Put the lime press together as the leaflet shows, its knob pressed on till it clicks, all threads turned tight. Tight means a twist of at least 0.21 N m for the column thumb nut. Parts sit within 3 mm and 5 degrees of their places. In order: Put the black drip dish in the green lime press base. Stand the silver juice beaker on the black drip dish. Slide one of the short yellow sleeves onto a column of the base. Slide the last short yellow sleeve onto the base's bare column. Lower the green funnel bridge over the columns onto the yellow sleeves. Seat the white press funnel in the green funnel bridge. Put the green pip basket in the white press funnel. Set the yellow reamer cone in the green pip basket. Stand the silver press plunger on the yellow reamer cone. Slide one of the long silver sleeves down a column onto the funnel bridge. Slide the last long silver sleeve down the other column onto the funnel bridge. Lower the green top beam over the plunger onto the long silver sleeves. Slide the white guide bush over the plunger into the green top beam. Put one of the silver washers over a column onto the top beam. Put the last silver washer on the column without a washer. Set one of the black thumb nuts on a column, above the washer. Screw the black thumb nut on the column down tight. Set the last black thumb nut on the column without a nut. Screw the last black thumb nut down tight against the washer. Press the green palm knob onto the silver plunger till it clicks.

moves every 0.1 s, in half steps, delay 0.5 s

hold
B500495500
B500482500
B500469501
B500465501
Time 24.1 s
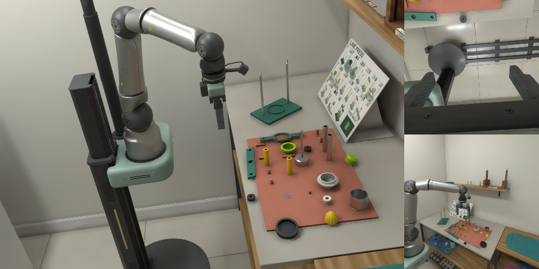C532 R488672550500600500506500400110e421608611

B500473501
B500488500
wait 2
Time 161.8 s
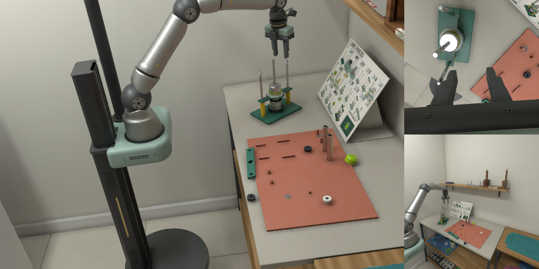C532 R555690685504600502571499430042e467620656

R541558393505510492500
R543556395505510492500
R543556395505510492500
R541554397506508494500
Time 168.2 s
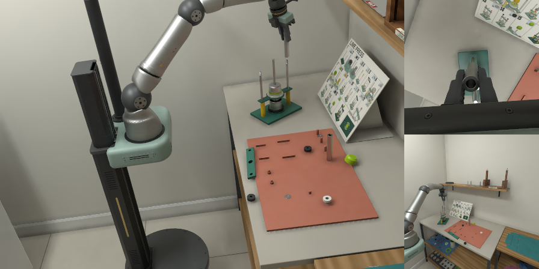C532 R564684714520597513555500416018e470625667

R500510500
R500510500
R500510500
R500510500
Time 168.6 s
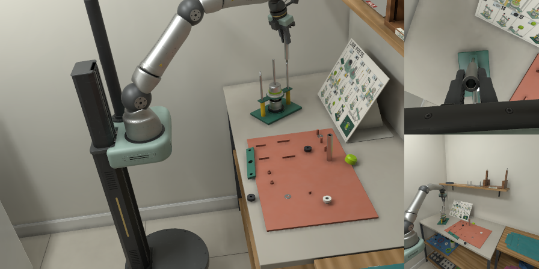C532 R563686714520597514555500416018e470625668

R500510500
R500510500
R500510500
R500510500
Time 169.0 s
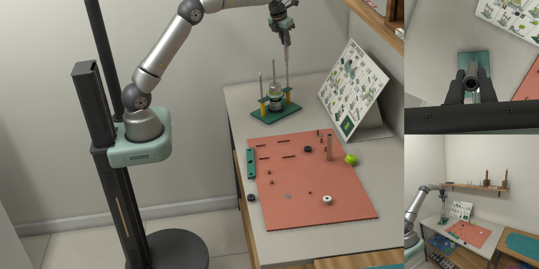C532 R563688714520597514555500416018e470625668

R500508500
hold
hold
hold
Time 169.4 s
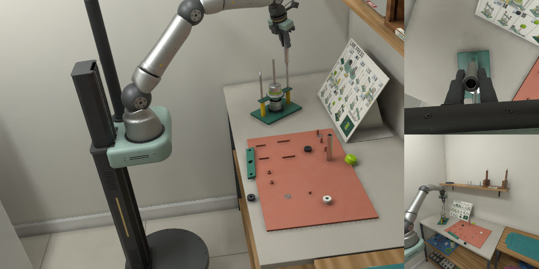C532 R563691714520597514555500416018e470625668

R500530498
R500562498
R500582500
R500586500
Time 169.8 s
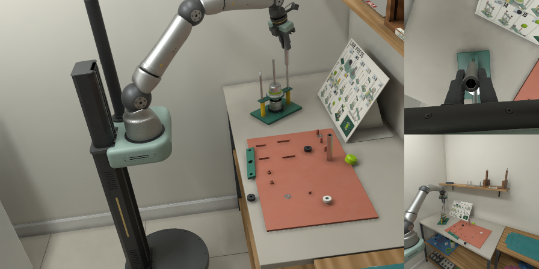C532 R563692714520597514555500416018e470626668

R500584500
R500578498
R500558500
R498534500
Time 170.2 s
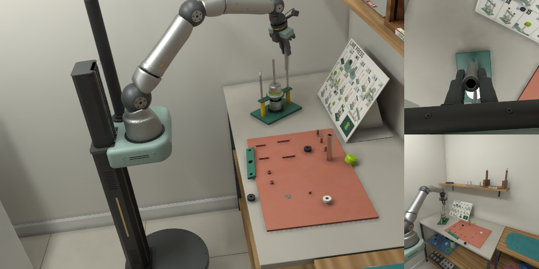C532 R564701714520597514555500416018e471626668

R498514500
hold
hold
R500502500498500500524
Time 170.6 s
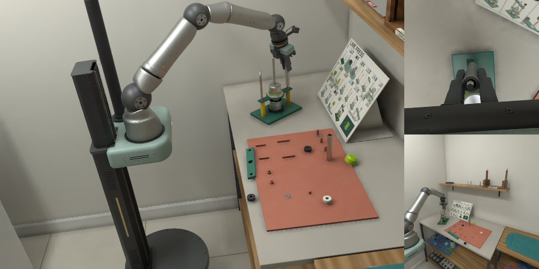C532 R563719714520597514555500417018e474631669

hold
hold
hold
R500484500
R500456500
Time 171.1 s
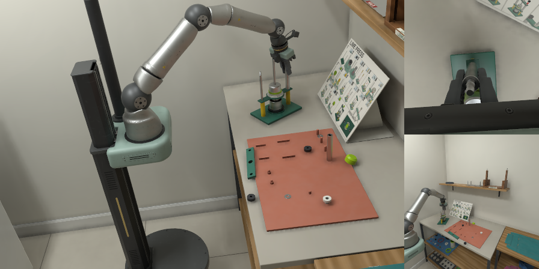C532 R563722714520597514555500416018e475632670

R500426500
R500408498
R501412488
R504426472
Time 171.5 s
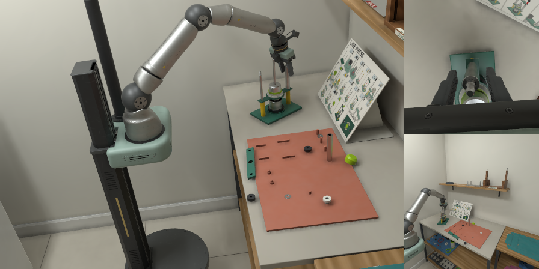C532 R563722714520597513555500416042e475632670

R510444443
R514462411
R516478389
R518496381
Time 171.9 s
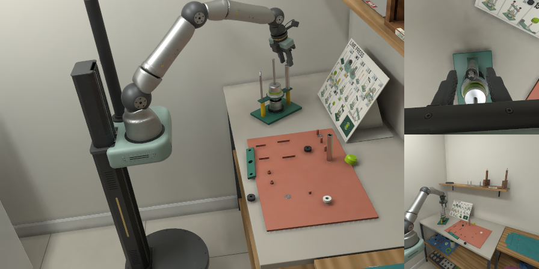C532 R563708714520597513555500416042e472628669

R520510378
R522524380500502500500
R524534382
R524540384
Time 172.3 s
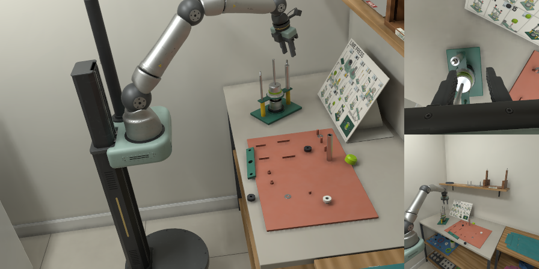C532 R565695701520597513555499416042e470623662

R522544384
R520546384
R520544382500502500500
R520544382
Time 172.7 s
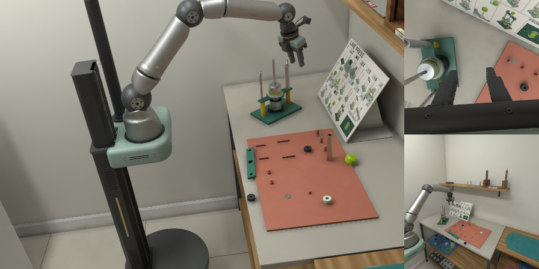C532 R569697675520597513555500416042e471621650

R520542384
R520542384
R520542384
R518540388498502500500
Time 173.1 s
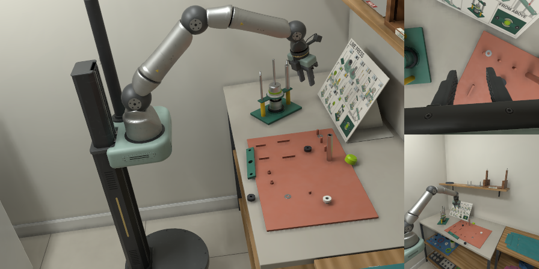C532 R574706649520597513554500416042e475625639

R514534405
R509526429
R507516455
R503506482
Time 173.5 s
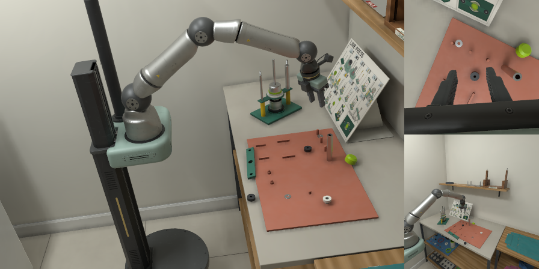C532 R579715623520597513554500416042e481632627

hold
hold
hold
R506534504
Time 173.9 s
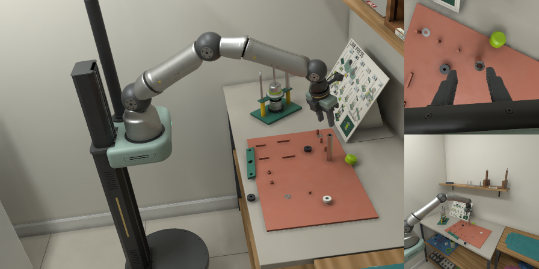C532 R582723602520597512553500415042e485642616

R511566507502500498500
R511582507
R506574504
R506554504
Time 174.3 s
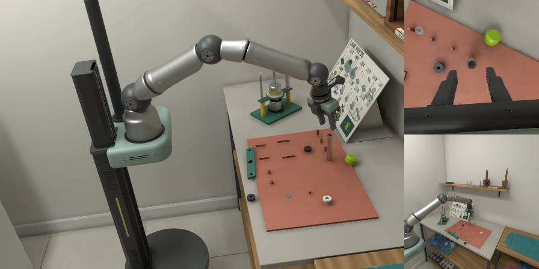C532 R582724600520597512553500415042e486643615

R504532504
R502514502
R500504500
hold
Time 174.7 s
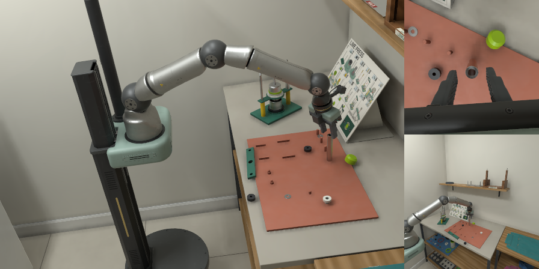C532 R584735601521597513553500415042e489648614

hold
R500500500500500500460
R500500500500500500460
R500500500500500500475
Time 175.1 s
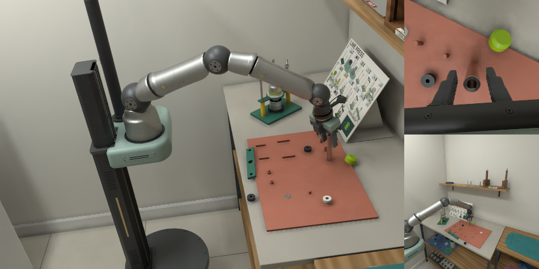C532 R585744602521597513553500415042e491653614

hold
R500494500
R500468500
R498436502
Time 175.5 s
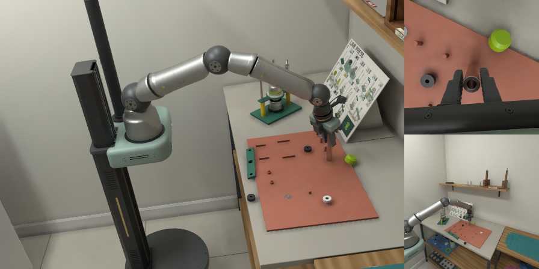C532 R585744602521597513553500415019e491653614

R491408515
R482396533
R470394556e461422541
R459402573
R450410584
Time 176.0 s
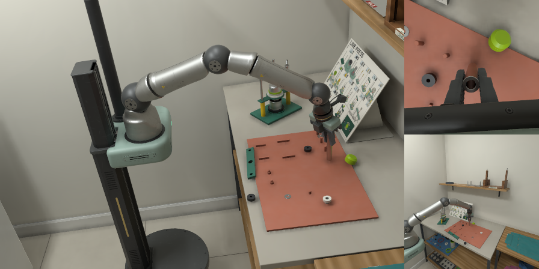C532 R585741602521597513553500415019e490651614

R446418588
R444424592500498502500
R442428594
R440430594
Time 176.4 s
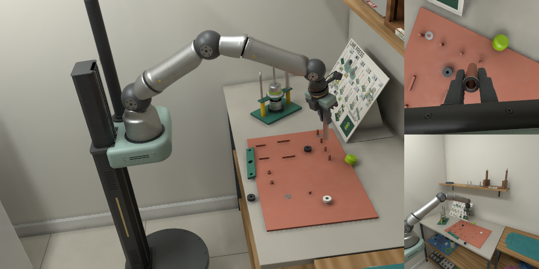C532 R581720609522597513553499415019e483637620

R438430596
R441434598
R441438600
R439444602500498502500
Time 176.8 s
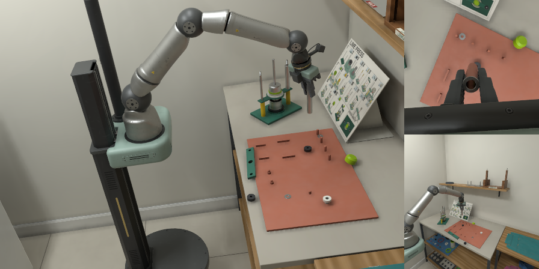C532 R569701628522597513553499415019e470620630

R439452604
R439466610
R441482612
R447506606
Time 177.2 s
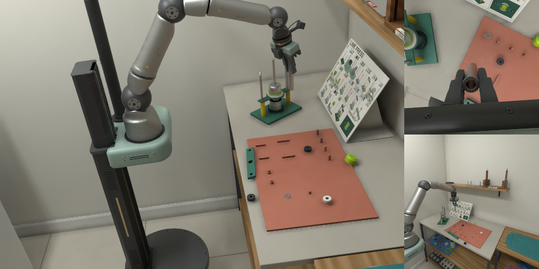C532 R556686649521597513554499416019e455610639

R456524593502498500500
R472536562
R486538531
R495526510
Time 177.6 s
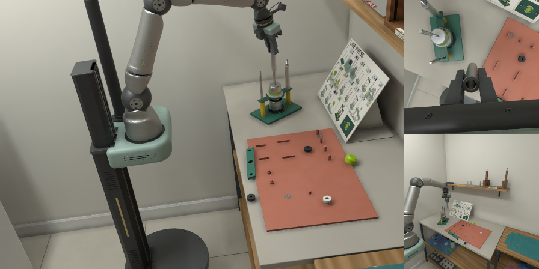C532 R543676672521597513554500416019e443604645

hold
hold
hold
R500500500
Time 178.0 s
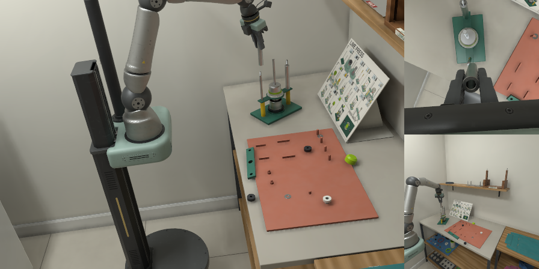C532 R533680692521597513555500416019e440603650

R500504500
R500508500
R500510500
R500510500
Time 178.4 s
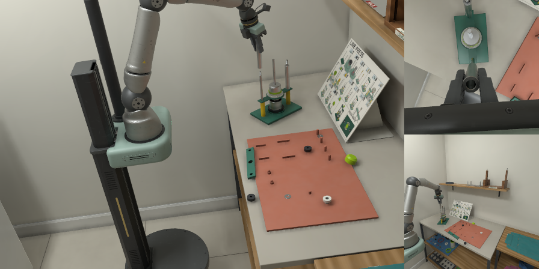C532 R532683693520597514555500416019e440603650

R500510500
R500510500
R500510500
R500510500
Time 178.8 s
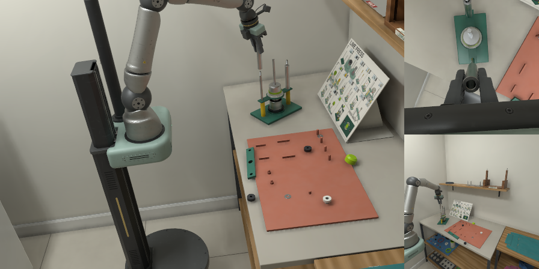C532 R532684693520597514555500416019e441603650

R500512500
R500512500
R500510500
R498510500
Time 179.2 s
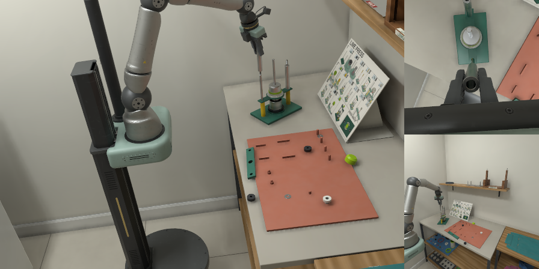C532 R532687693520597514555500416019e441603650

R498510500
R500510500
R500510500
R500510500
